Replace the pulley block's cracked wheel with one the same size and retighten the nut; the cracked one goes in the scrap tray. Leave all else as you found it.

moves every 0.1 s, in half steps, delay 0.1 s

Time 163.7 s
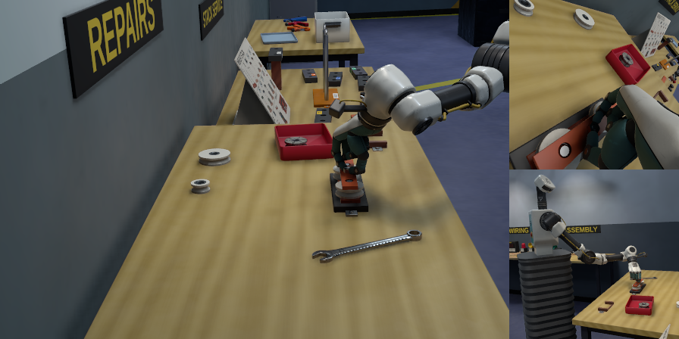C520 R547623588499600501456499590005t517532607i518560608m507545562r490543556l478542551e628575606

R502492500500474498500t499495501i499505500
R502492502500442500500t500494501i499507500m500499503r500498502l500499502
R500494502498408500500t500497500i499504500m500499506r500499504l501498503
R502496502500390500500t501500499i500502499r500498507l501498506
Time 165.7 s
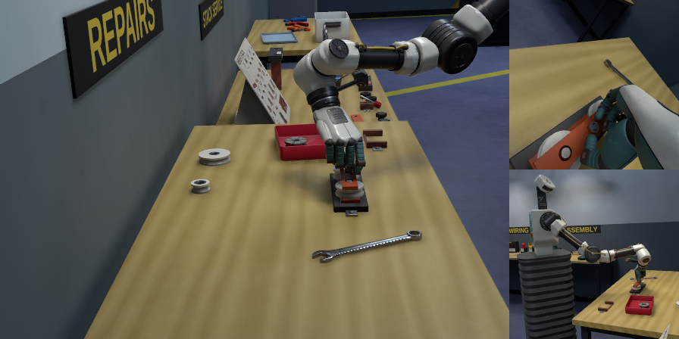C520 R545623586500600500541500409013t518528606i518567607m506544575r490540566l479539560e607567632

hold
hold
R504496500t500505500i500495500
R504498500500502500500
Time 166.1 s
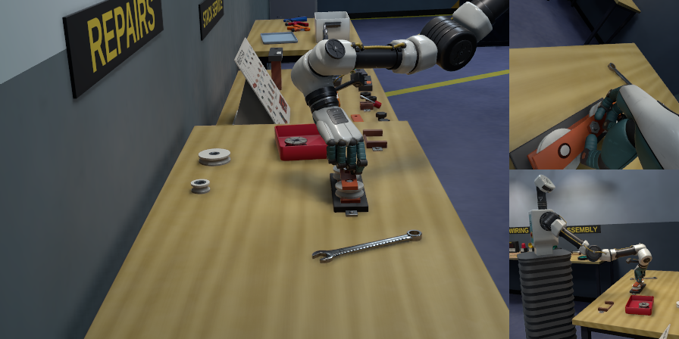C520 R546623587501600500545500410013t518528606i518567607m506544575r490540566l479539560e606566631

R504498500500504500500
R504496500500506502500i500495500
R504496500500514502500t500497500i501495500
R504496500500528500500i500497500
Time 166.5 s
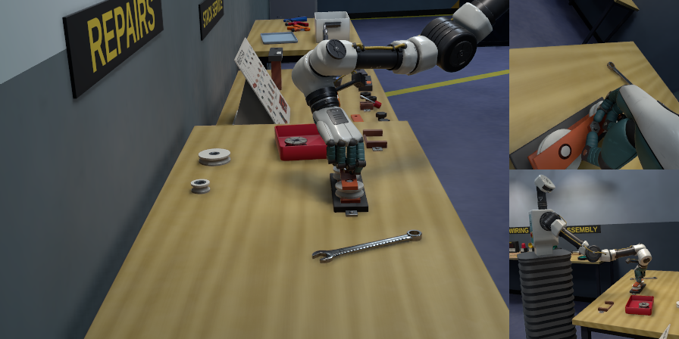C520 R546623587500600500542500409006t517532607i518562608m506543574r490540566l479539560e607567632

R502498502502558500500t500502498i500498498m500500499r500500499l500500499
R500498504502584500500t501506497i501495496m501500497r500500497l500500497
R502498504500598500500t501509496i502492495l501500497
R502496504500602502500t501507497m500500497r500500497
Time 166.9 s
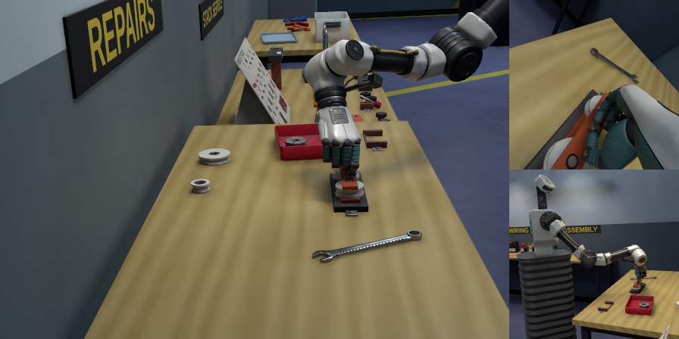C520 R546623587500600501507501400006t517531605i518561607m506544573r490540565l479539559e614575641

R504496502500604502500t501508498i501491496m500500497r500500497l501501497
R504496502500604502500i501491496m500500497r500500497
R504498502500604502500m500500497r500500497
R504498502500606500500i502490496m500500497r500500497l500500498
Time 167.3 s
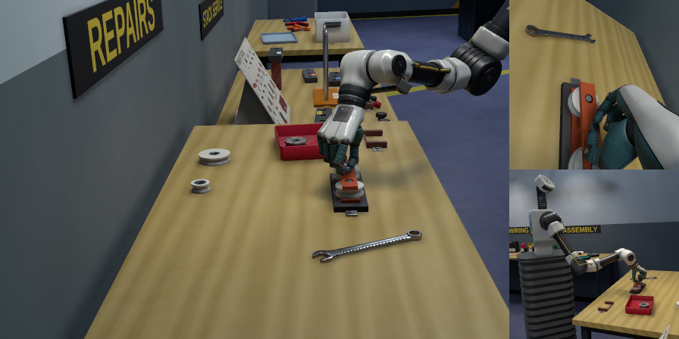C520 R546623587501600500439501421004t517533606i518560607m506544569r490540561l479540555e628585646

R504498500500606500500t501508496m500500497l500500498
R504498500502606500500
R506500501502606500500m500500497r500501498l500501498
R506500501502604500500
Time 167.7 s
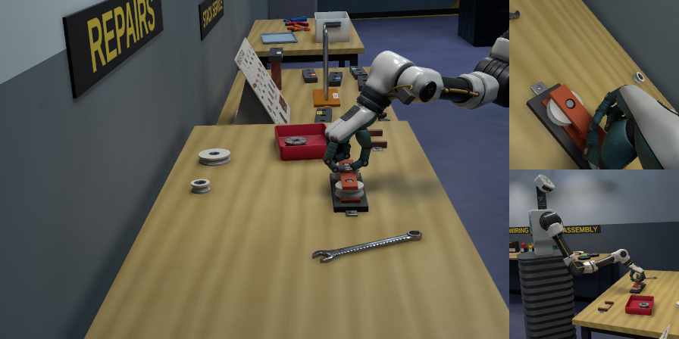C520 R546623588501600499401501483004t517533606i519559608m507544566r490540559l479540553e638589633

R504498500502590500500
R504498500504570500500i501491495m500501499r499501499l500501499
R504498500502540500500
R502498500
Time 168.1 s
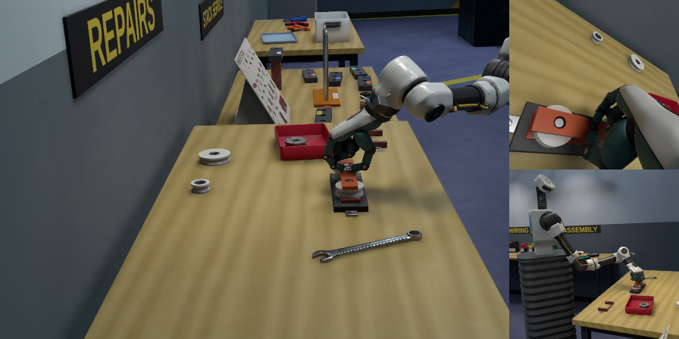C520 R546623588500600500411500545004t517533606i519559608m506544564r490541557l479541551e637586619

Rm500501499r500502499
R502498500500500500500
hold
hold
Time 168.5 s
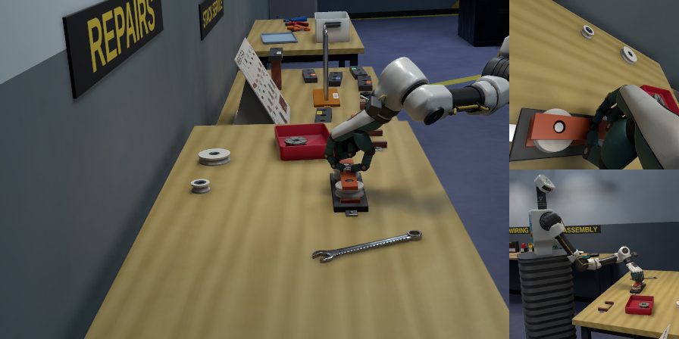C520 R547623588500600500414500551005t517533606i518560608m506545562r490543556l478542551e637585617

Rt501505498i501495498
R502498500502496500500t500501500i500499500
R500496500502488500500t500498500i500502500
R500494500500476500500t500496500i500504500
R500496500500446500500t500493501i499507499m500499502r500499502l500499501
